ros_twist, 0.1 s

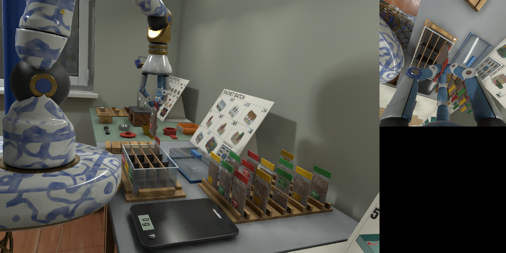R 308 296 235, 2 1 -100, 97 25 2, 4, tips 0 -11 146, 8 4 145, -9 5 146. Base. Camera 316 -609 367, 11 97 -21, 99 -10 9

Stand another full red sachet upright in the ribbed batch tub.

twist: {linear: {x: -0.040, y: 0.003, z: 0.001}, angular: {x: 0.00, y: 0.00, z: 0.00}}
gripper: {position: 0.003}
thumb: {thumb_x: 0.000, thumb_y: 0.000, thumb_z: 0.000}
index: {index_x: 0.000, index_y: 0.000, index_z: 0.000}
middle: {middle_x: 0.000, middle_y: 0.000, middle_z: 0.000}
cmd_vel: {linear: {x: 0.000, y: 0.000}, angular: {z: 0.00}}
